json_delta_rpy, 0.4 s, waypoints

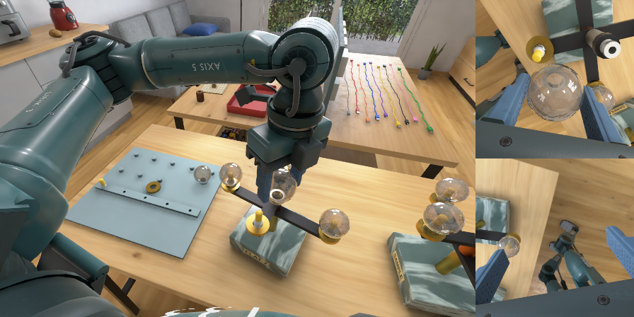R 330 -440 371, -1 -1 -100, -78 -62 1, 110. L 361 97 290, -1 0 -100, 86 -52 -1, 56. Base. Head 28 42. Camera 103 40 581, 66 35 -67, 47 -88 0

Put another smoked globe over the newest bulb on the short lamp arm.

{"right": {"position": {"x": 0.1, "y": -0.3, "z": -0.3}}, "left": {"position": {"x": -12.8, "y": 14.4, "z": -11.4}, "grip": 0.46}, "base": {"forward": 0.2, "left": 0.1, "turn_left": 0.0}}
